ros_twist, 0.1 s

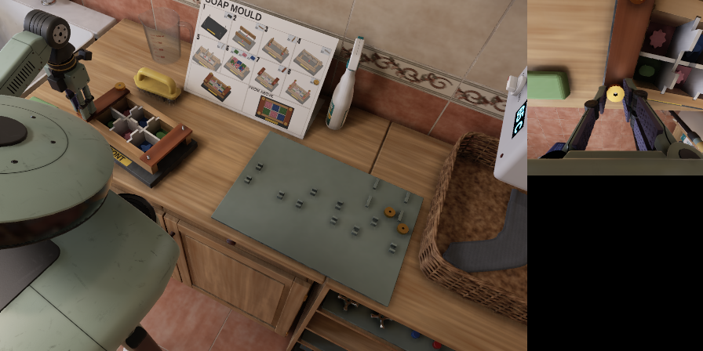R 451 417 102, 0 0 -100, 17 -99 0, 25. Base. Camera 71 -371 911, 50 27 -82, 56 -82 7

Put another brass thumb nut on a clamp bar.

twist: {linear: {x: 0.004, y: -0.002, z: -0.001}, angular: {x: 0.00, y: -0.01, z: -1.98}}
gripper: {position: 0.000}
cmd_vel: {linear: {x: 0.000, y: 0.000}, angular: {z: 0.00}}
